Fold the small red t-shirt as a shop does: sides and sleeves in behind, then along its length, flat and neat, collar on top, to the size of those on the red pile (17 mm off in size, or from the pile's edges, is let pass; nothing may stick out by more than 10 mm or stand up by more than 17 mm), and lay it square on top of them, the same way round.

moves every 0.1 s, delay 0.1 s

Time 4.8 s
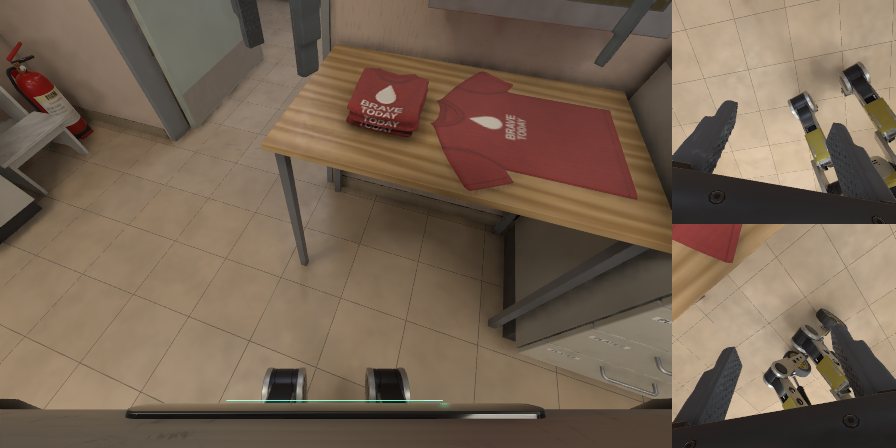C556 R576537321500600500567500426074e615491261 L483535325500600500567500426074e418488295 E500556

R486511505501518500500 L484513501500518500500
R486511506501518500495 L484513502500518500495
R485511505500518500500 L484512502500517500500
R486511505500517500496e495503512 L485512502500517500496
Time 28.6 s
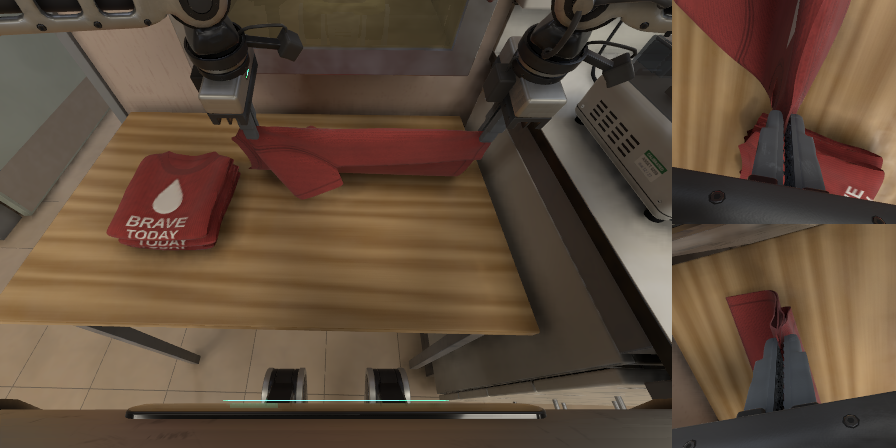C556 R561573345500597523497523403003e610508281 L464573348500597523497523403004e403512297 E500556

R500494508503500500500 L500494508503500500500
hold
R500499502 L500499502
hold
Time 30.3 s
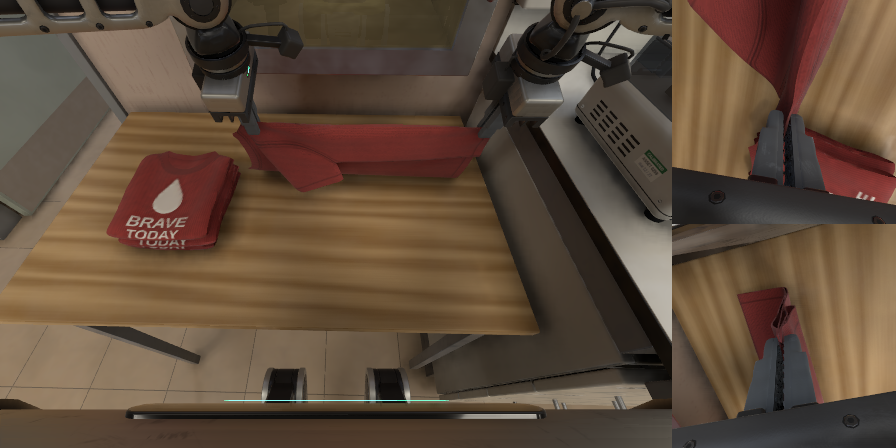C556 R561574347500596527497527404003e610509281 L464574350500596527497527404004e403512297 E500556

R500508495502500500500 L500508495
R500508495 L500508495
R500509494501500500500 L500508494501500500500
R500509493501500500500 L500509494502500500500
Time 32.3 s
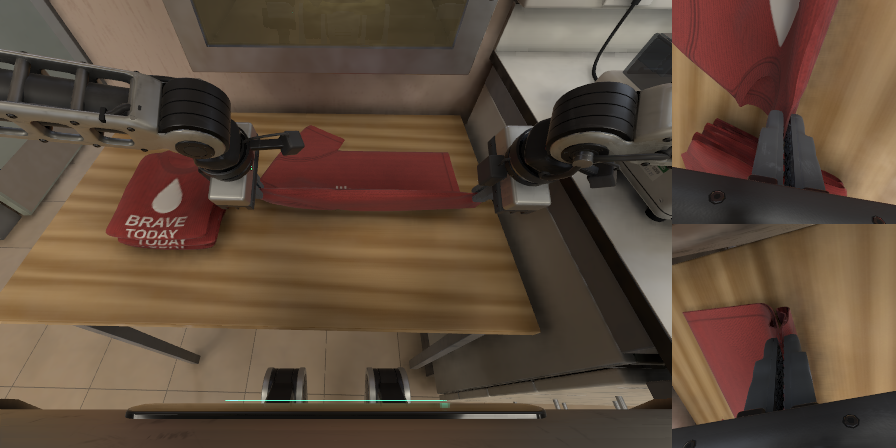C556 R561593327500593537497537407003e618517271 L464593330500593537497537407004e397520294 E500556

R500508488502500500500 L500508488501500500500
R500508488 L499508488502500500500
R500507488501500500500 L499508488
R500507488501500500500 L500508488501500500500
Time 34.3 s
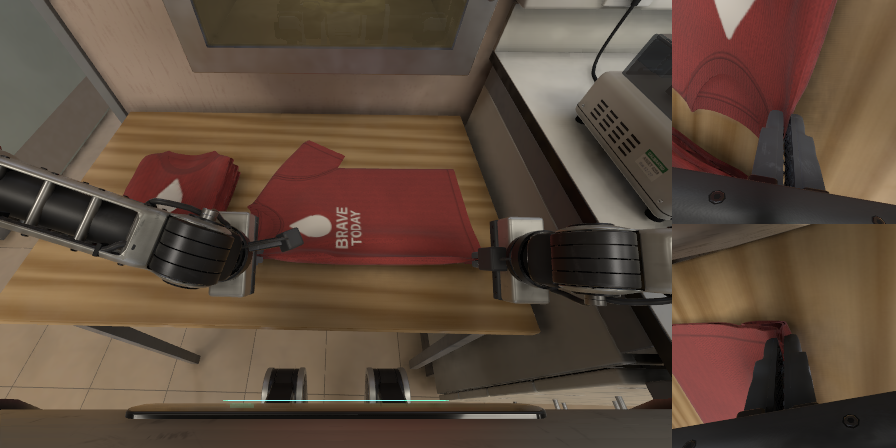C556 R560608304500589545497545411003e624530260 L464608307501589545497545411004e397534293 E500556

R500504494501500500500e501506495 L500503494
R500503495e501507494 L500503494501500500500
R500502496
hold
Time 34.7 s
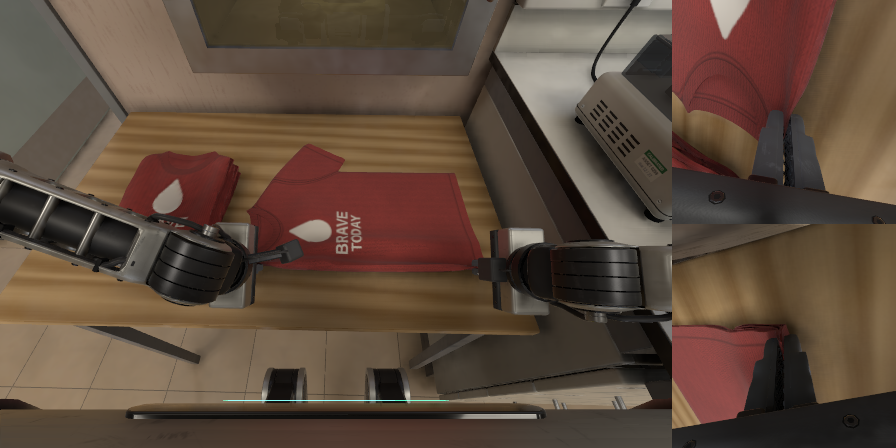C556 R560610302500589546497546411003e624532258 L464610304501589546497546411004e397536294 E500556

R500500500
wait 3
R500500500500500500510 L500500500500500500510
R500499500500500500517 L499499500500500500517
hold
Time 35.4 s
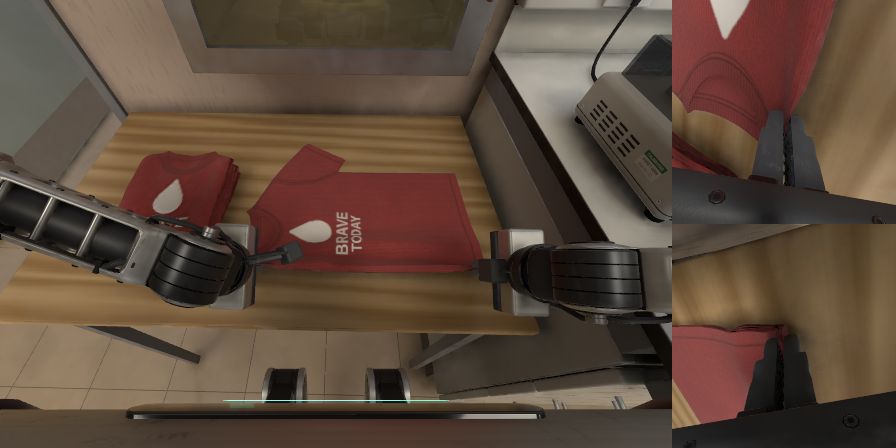C556 R560610302500589545497545411020e624532258 L464610304501589545497545411021e397536293 E500556

R500498500500500500510 L500499500500500500510
L501499500
R500498500 L501498500
R501496499497501499500 L500496499497500500500
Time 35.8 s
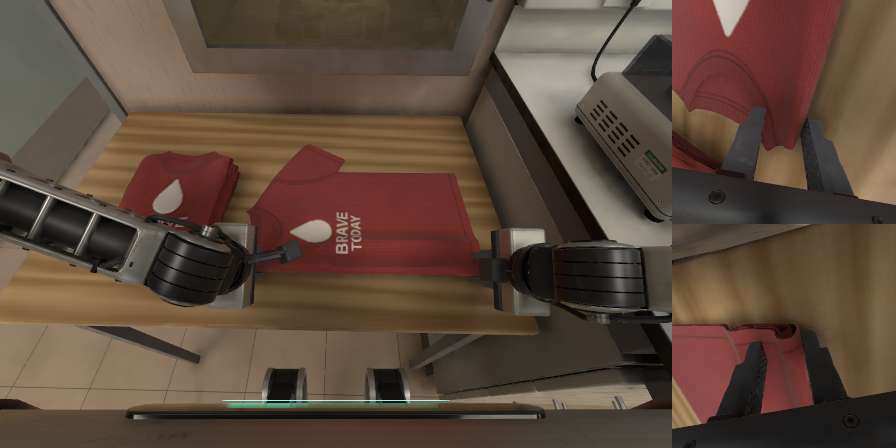C556 R560609302500589545497545411030e624532257 L464609305501589546497546411031e397535293 E500556

R501494498494501499504 L499494497493500500503
R500492498492500500500 L499492498492500500500
R500491499491500501500 L500491498491500500503
R500490500491500500500 L500490499491500501500e500486501
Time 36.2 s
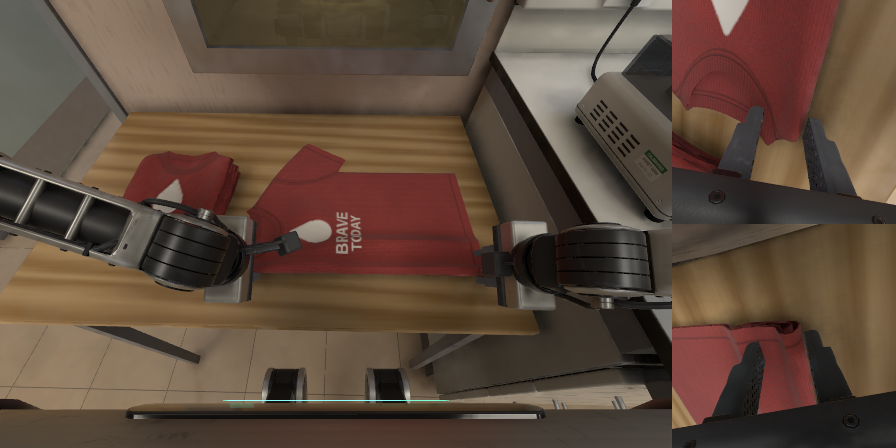C556 R561606301500593537497537407034e624530258 L464606304501593537497537407037e396531293 E500556

R500489501492500500506 L501489501492500500504e501485501
R500487503492500500500 L500488504492500500500
R500486506492500500503 L500486506493500500503
R500487510493499500500 L500486509493500500500
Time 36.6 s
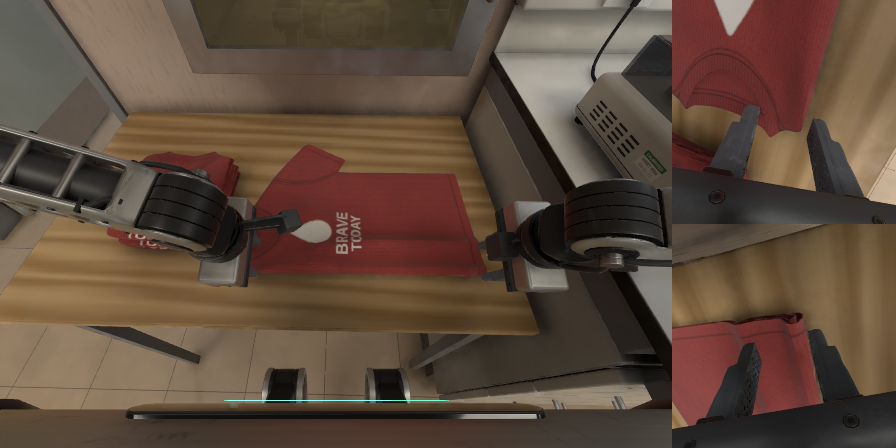C556 R561601302500597525497525403043e623527260 L464601305500597525497525403044e395525293 E500556

R500488511494500500500 L500487511494500500500
R499490512494500500500 L500490512494500500500
R499492513495500500504 L500493513495500500503
R500494516496500500500 L500494515496500500500
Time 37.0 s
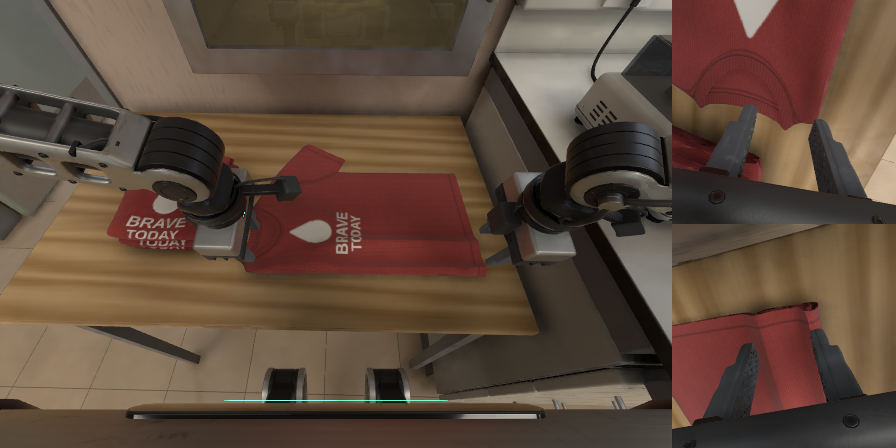C556 R560596307500599516497516401047e622524265 L464596309500599516497516401047e395521293 E500556

R500494518496500500500 L501494517496499500500
R499494519496499500500 L501494519496499500500
R500495520497499500500e492494515 L500495520497500500500e502499502
R500496521497500500500 L500495520497500500500e505496504
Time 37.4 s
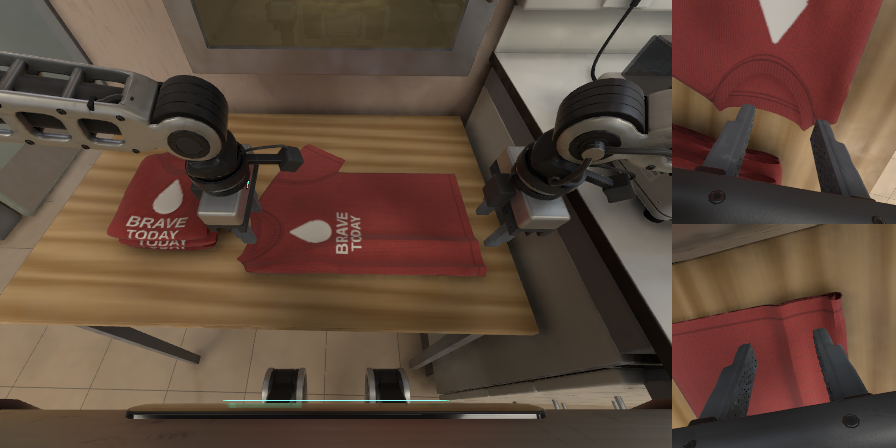C556 R560593314500600510498510400047e619523271 L464593317500600510498510401047e397520294 E500556

R500496521497500500500 L500497520497499500503e507496505
R500497521498500500500 L500497521497499500500
R500498521498500500503 L500498521497500500500
R499499520498500500500 L500498520
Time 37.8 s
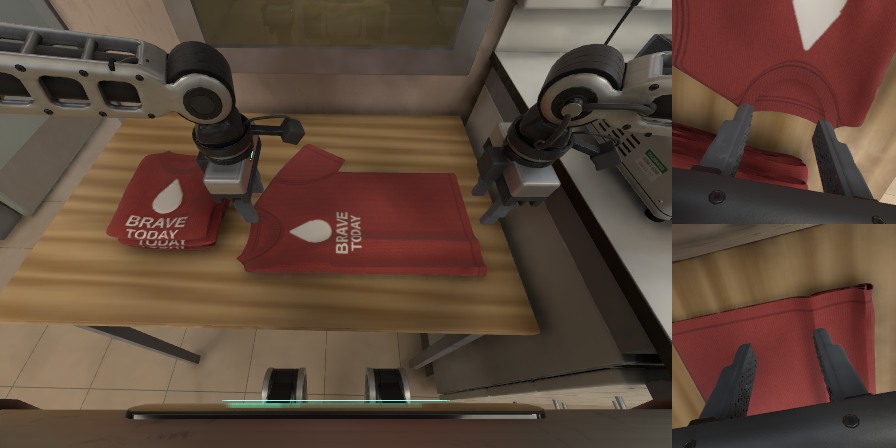C556 R560591324500600506498506400049e615521277 L464591326500600505498505400050e400519296 E500556

R500500519498499500500 L500500518499500500500
R500501517 L500501517498500500500
R500503516499500500500 L500503516
R500504515 L500504515499500500500
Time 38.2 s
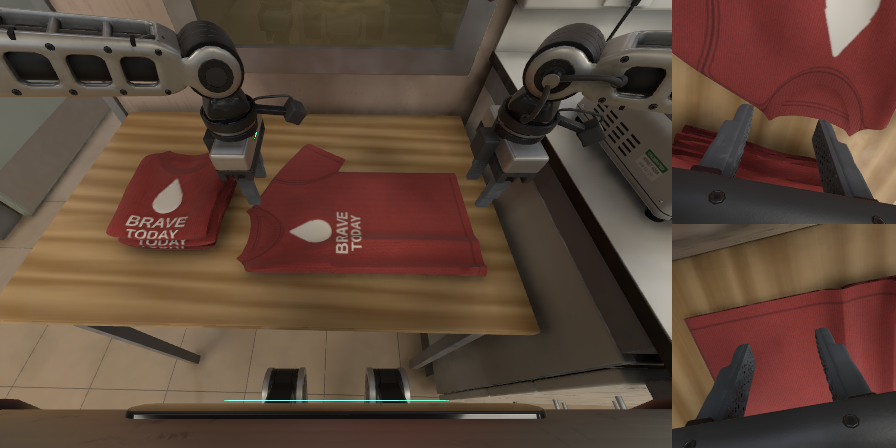C556 R560592332500600503499503400050e611522282 L464592334500600502498502400050e403520299 E500556

R500504515499500500500 L500504514499500500500
R500504514499500500500 L500504513
R500505512499500500500 L500505512
R500505511 L500505511500500500500
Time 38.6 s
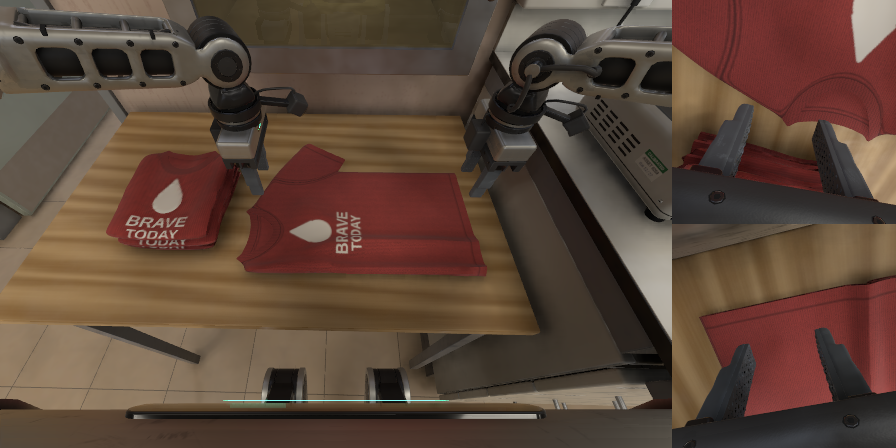C556 R560594338500600501498501400050e608523286 L464594340500600501498501400050e406522300 E500556

R500504510 L500504510499500500500
R500502506500500500500 L500502506
hold
hold
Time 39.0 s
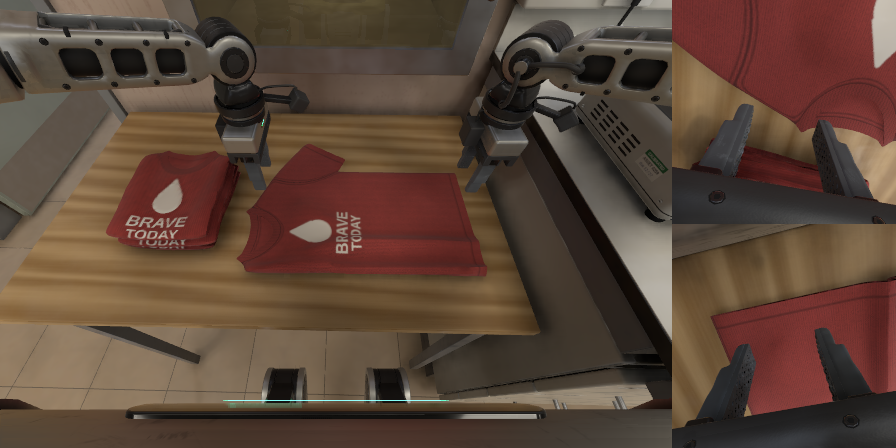C556 R560595341500600500498500400050e606523287 L464595343500600500498500400050e408523301 E500556

Re498494502
Re497486502 L500501500
Re494479504 Le501496501
R500500500e493477504
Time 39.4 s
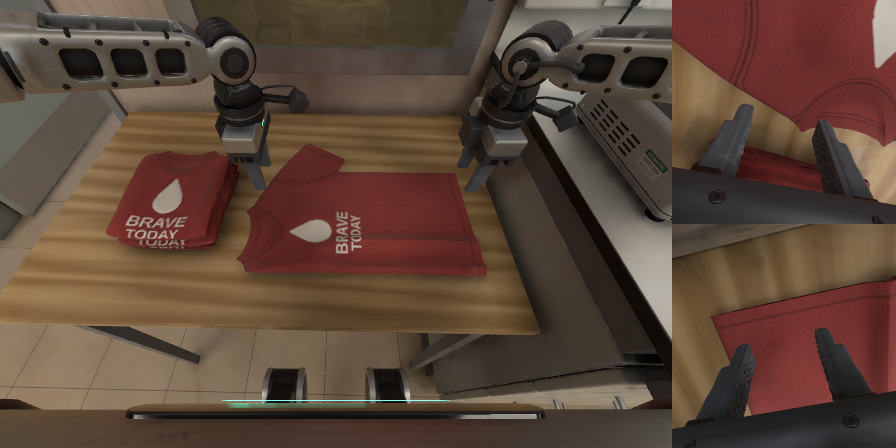C556 R560595341500600500498500400050e605518288 L464595343500600500498500400050e408522301 E500556

Re491478505
Re490477504 L500500500
Re488478505
Re488479504
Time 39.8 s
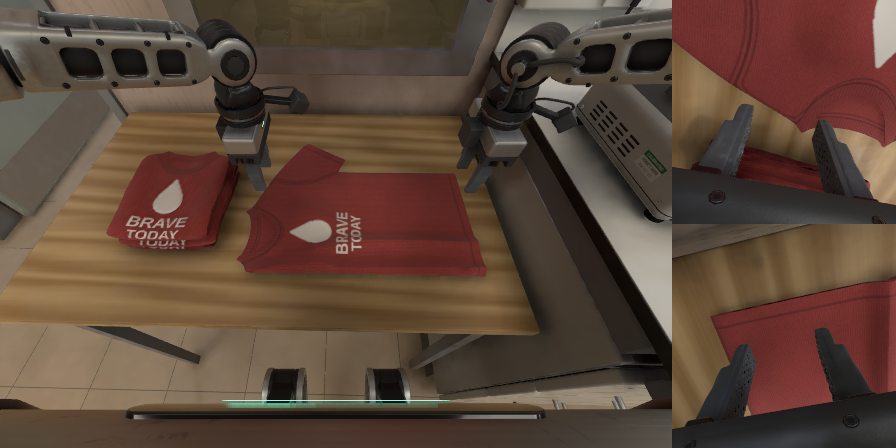C556 R560595341500600500498500400050e601509290 L464595343500600500498500400050e408522302 E500556

Re486478504
Re483478505
Re486484504
hold
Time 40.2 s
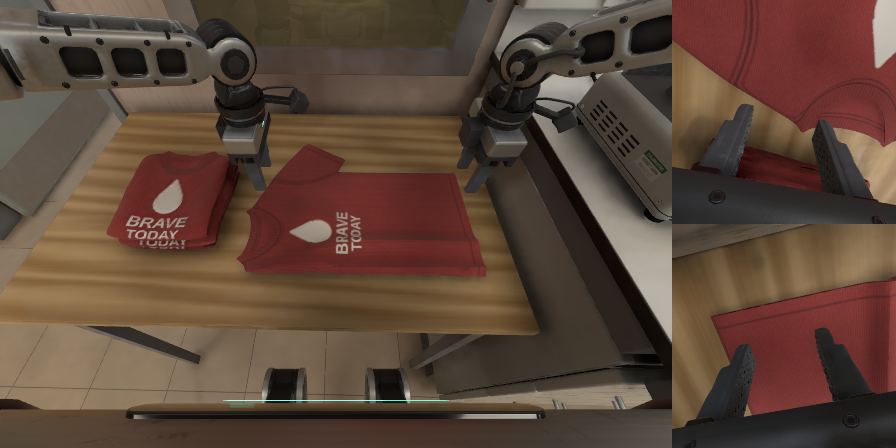C556 R560595341500600500498500400050e595500292 L464595343500600500498500400050e408522302 E500556

hold
hold
R500504500 L500504500
R500508500e502508502 L500508500
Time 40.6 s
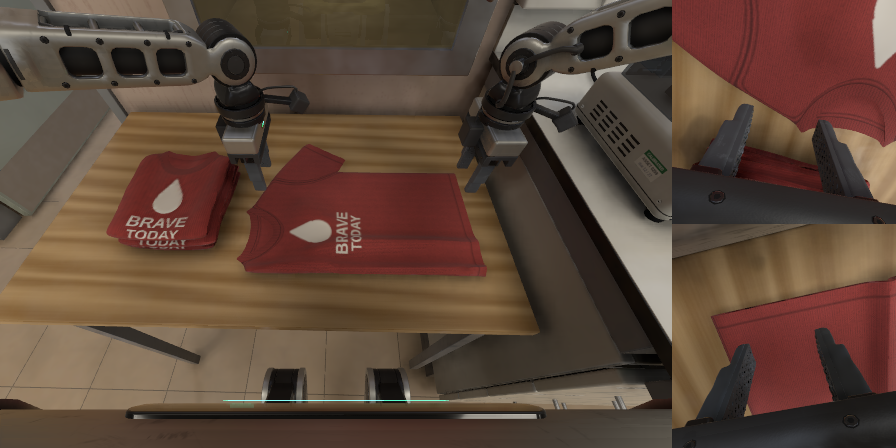C556 R560596341500600500498500400050e594500292 L464595343500600500498500400050e408522302 E500556

R500512500e502511503 L500512500
R500513500e502514504 L500513500
R500514500e503515503 L501515500
R500516500e504518503 L501516501
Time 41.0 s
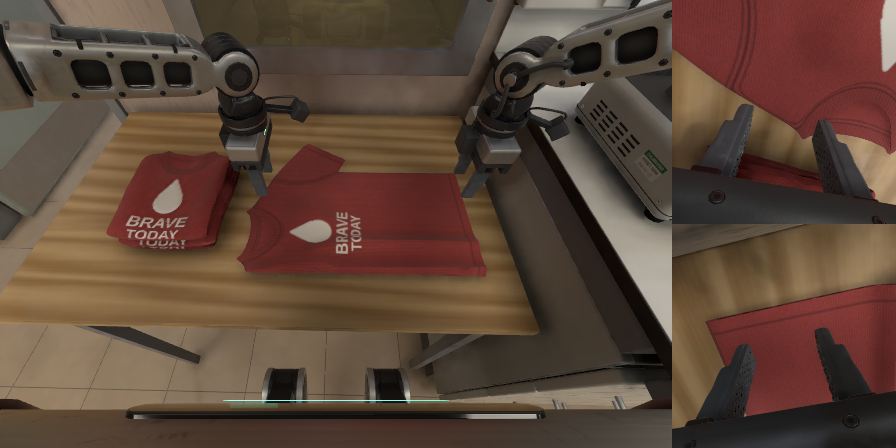C556 R560601341500600500498500400050e596506293 L464601343500600500498500400050e409525302 E500556

R500516501e505519502 L500516501
R500516501e504519502 L500516500
R500515500e502516502 L500515500
R500514500e501514502 L500514500
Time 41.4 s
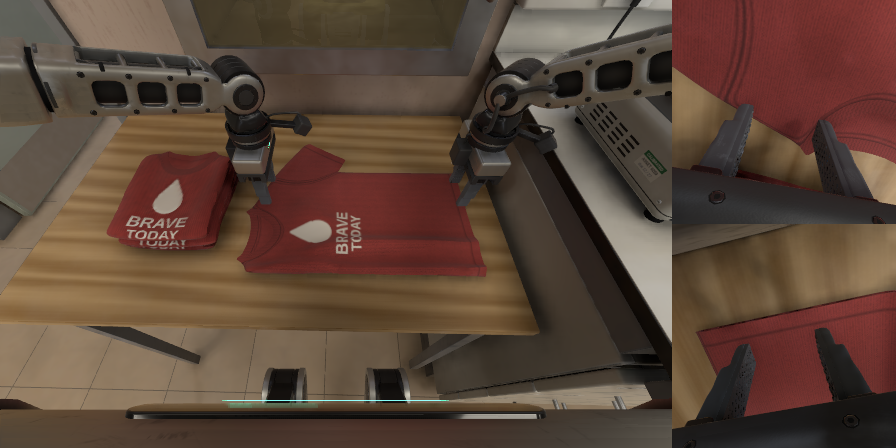C556 R560607342500600500498500400050e597512294 L465607343500600500498500400050e410528302 E500556

R499511500e500511502 L500511501
R500510500e501511501 L500509500
R500506501e502510500 L500507500
R500503500500500500497e501505500 L500504500
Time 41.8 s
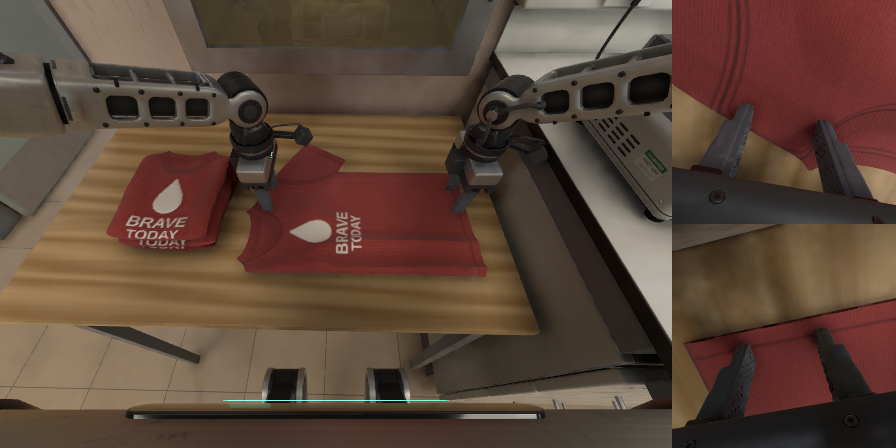C556 R560612342500600500498500400050e598518294 L465612344500600500498500400050e411531303 E500556

R500504500500500500509e501505500
Re500502500
hold
R500504499499500500495 L500503500500500500494
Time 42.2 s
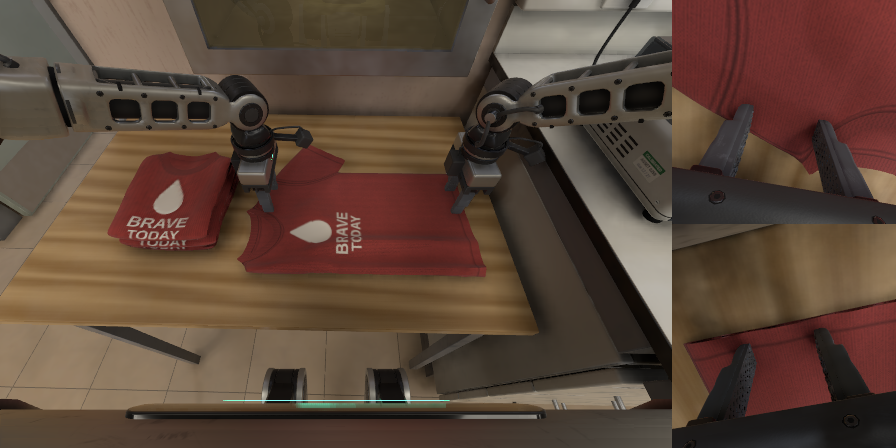C556 R560612342500600501498501400049e598518294 L465612344500600500498500400050e411531303 E500556

hold
Re502505499
hold
R501503499
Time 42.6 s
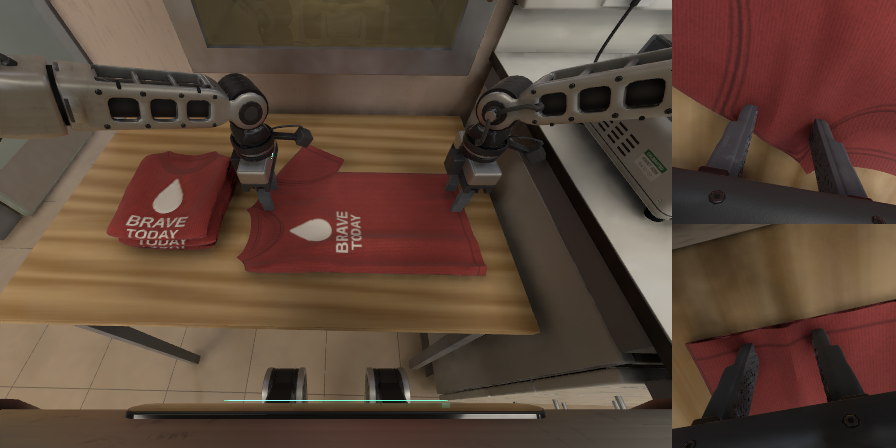C556 R560612342500600500498500400044e598519294 L465612344500600500498500400044e411531303 E500556

hold
R501503499500500499496 L500503500500500500496
Re502505499
hold
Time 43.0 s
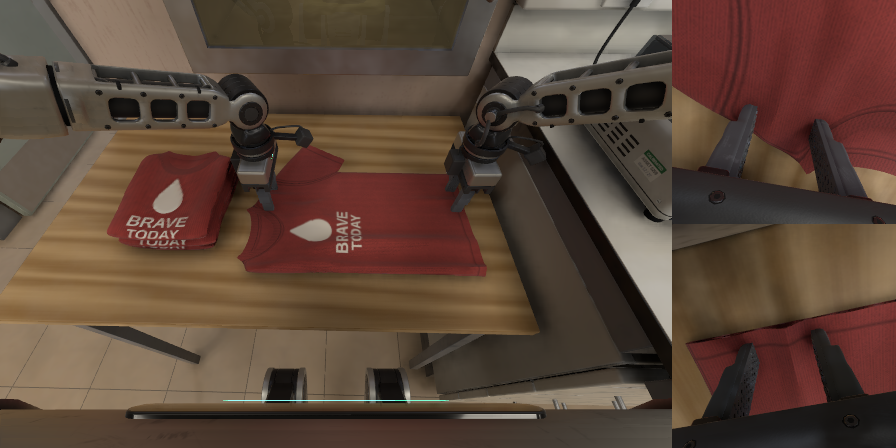C556 R560612342500600501498501400044e599520294 L465612344500600500498500400040e411531303 E500556

hold
hold
hold
hold
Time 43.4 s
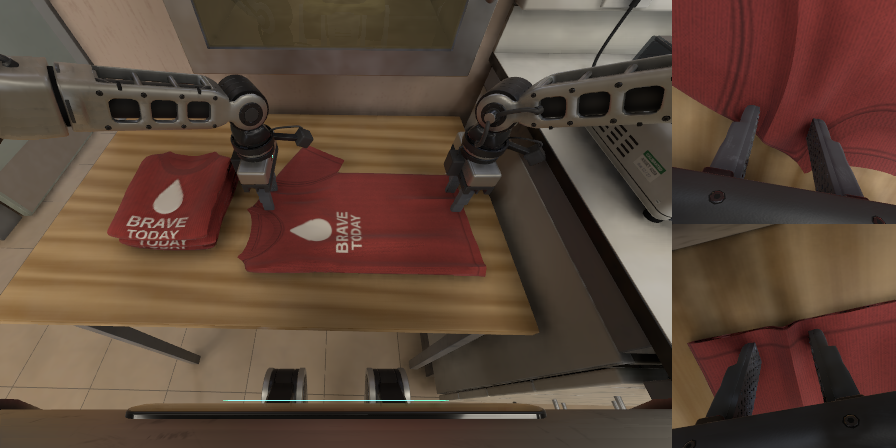C556 R560612342500600500498500400041e599521294 L465612344500600500498500400040e411531303 E500556

hold
R501503500500500500496 L500503500500500500496
hold
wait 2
R500503500499500500495 L500503500500499500495
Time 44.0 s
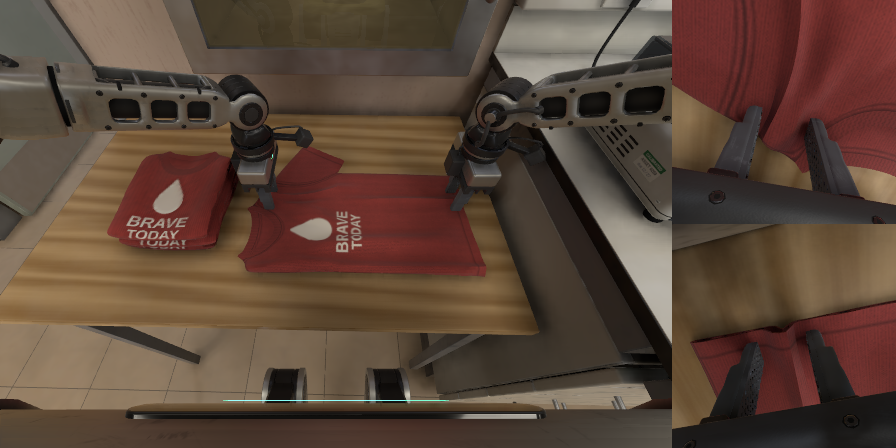C556 R560612342500600501498501400037e599521294 L465612344500600500498500400037e411531303 E500556

hold
R500503500500500500500 L500503500500500500500
hold
R501503499500500500496 L500503500500500500496
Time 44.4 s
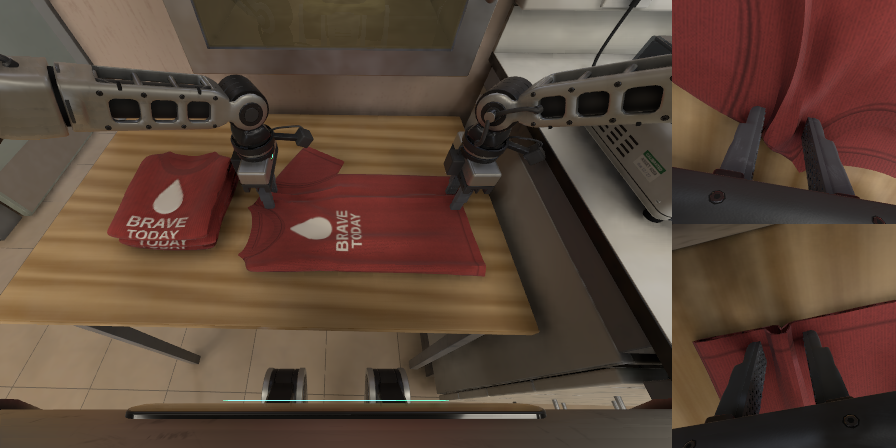C556 R560612342500600500498500400032e599521294 L465612344500600500498500400032e411531303 E500556

hold
hold
hold
R500503500499500500496 L499503500500500500495
hold
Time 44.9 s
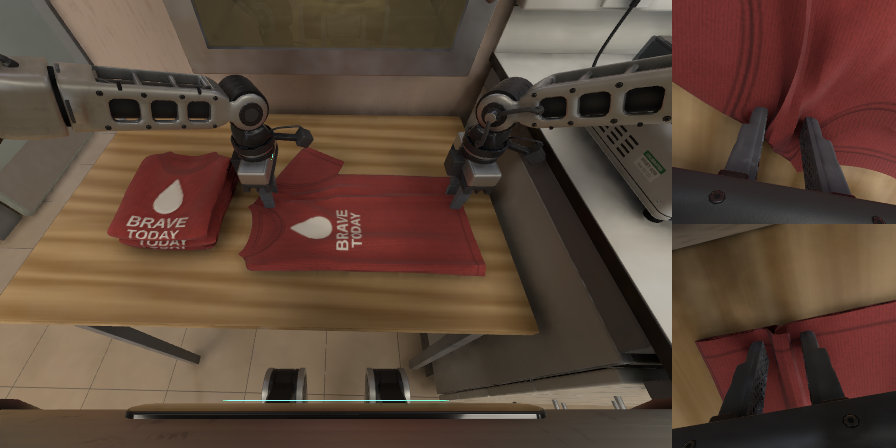C556 R560612342500600500498500400024e599521294 L465612344500600500498500400023e411531303 E500556

R501503499500500500500
hold
R501503500500500500495 L500503500500500500496
hold
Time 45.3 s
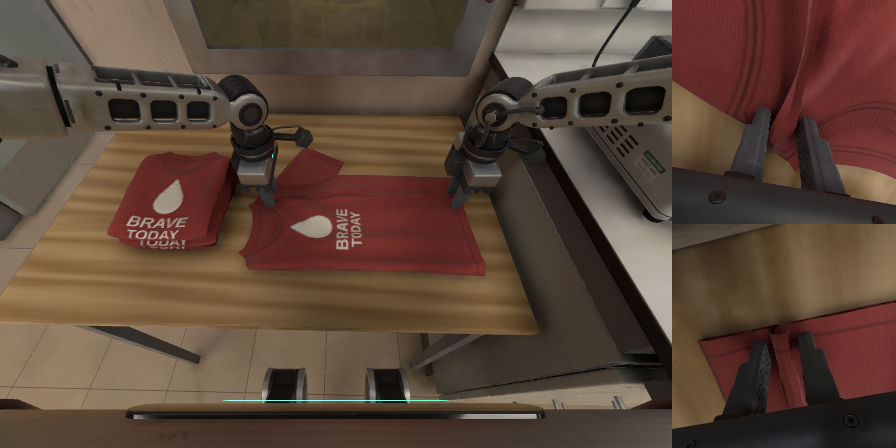C556 R560612342500600501499501400020e599521293 L465612344500600500498500400020e411531303 E500556

hold
hold
R500503499499500500496 L499503500500500501496
hold
L499503500500500500500
